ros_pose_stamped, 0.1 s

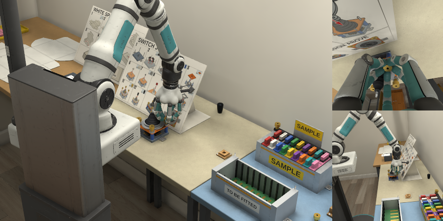R 514 45 878, -6 8 -99, -99 -12 5, 18, tips 0 -17 143, 14 -9 143, 11 13 144, -11 13 143, -16 -3 143. Base. Camera -980 -1042 2034, 69 50 -52, 59 -81 0
pose: {position: {x: 0.5138, y: 0.0449, z: 0.8779}, orientation: {x: -0.747, y: 0.663, z: 0.049, w: 0.012}}
gripper: {position: 0.0179}
thumb: {thumb_x: 0.0000, thumb_y: -0.0167, thumb_z: 0.1432}
index: {index_x: 0.0137, index_y: -0.0094, index_z: 0.1429}
middle: {middle_x: 0.0114, middle_y: 0.0127, middle_z: 0.1436}
ring: {ring_x: -0.0110, ring_y: 0.0132, ring_z: 0.1431}
little: {little_x: -0.0162, little_y: -0.0033, little_z: 0.1431}
base: {forward: 0.0000, left: 0.0000, turn_left: 0.000}

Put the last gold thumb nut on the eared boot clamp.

pose: {position: {x: 0.5137, y: 0.0438, z: 0.8826}, orientation: {x: -0.807, y: 0.589, z: 0.048, w: 0.017}}
gripper: {position: 0.0193}
thumb: {thumb_x: 0.0000, thumb_y: -0.0174, thumb_z: 0.1429}
index: {index_x: 0.0140, index_y: -0.0092, index_z: 0.1432}
middle: {middle_x: 0.0115, middle_y: 0.0133, middle_z: 0.1435}
ring: {ring_x: -0.0110, ring_y: 0.0135, ring_z: 0.1429}
little: {little_x: -0.0164, little_y: -0.0032, little_z: 0.1427}
base: {forward: -0.0002, left: 0.0001, turn_left: 0.000}
